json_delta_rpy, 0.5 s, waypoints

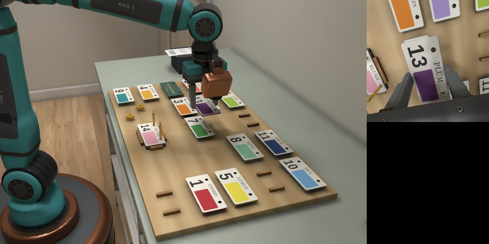R 620 19 104, 0 1 -100, 92 40 1, 54. Camera 665 -916 565, -9 87 -49, 99 11 0

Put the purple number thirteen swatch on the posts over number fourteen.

{"arm": {"position": {"x": -142.0, "y": -60.5, "z": -0.1}, "rotation": {"roll": -0.4, "pitch": -0.1, "yaw": 0.0}, "grip": 0.40}}
